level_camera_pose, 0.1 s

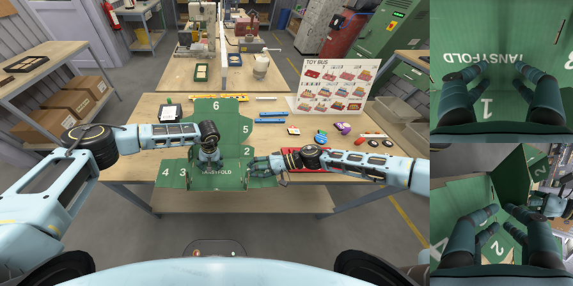R 155 544 286, -83 56 7, -56 -83 4, 7, tips 19 -11 131, 19 12 131, -19 11 131, -19 -11 131. L -22 576 325, 0 100 0, -100 0 -1, 42, tips 19 28 131, 19 -30 131, -19 -29 131, -19 29 131. Base. Head 0 52. Camera 1444, 0 78 62, 100 0 0
R539636322417556507444417504007t500500500i500500500m500500500r500500500 L494644331500600500400500499042t500500500i500500500m500500500r500500500 B500500500 E500500

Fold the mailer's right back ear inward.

R548636327418556515445417510006i500499500 L494646331500600500400500499051t500502501i500494501m500496501r500501500
